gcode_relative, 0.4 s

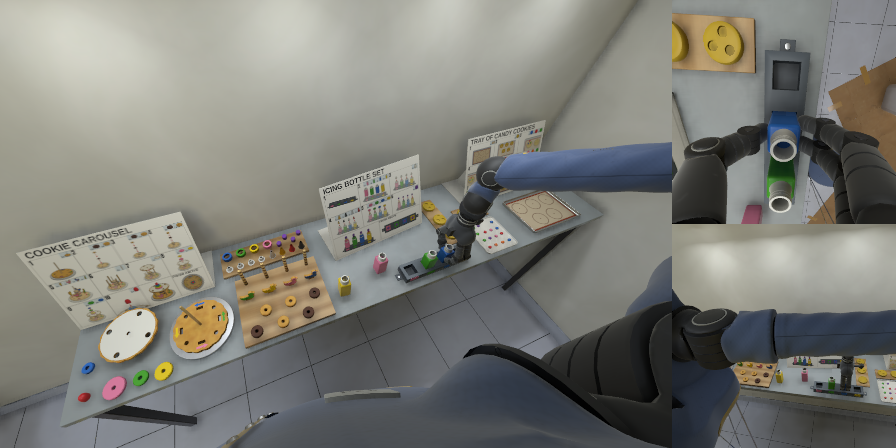R 550 -555 71, 0 1 -100, -99 -10 0, 32, tips 0 -28 176, 15 26 177, -15 26 178. Base. Head -15 50. Camera 138 -22 881, 61 -16 -77, -26 -97 0

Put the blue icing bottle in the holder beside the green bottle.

G91 G1 X-0.1 Y0.1 Z0.3 A0.0 B0.0 C0.0 S38.6
M100 (thumb) 0.0 -26.4 9.0
M100 (index) 0.0 22.0 6.2
M100 (middle) 0.0 22.0 6.2
